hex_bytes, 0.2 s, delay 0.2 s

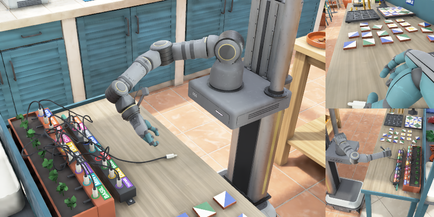R -13 759 978, 71 70 4, 0 5 -100, 19, tips 14 17 91, 14 61 92, 5 36 62. Base. Camera 841, 0 54 84, 100 0 0

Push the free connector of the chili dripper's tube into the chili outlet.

7C182586F8B17ED791D0F80082A802800800800800800800800800800
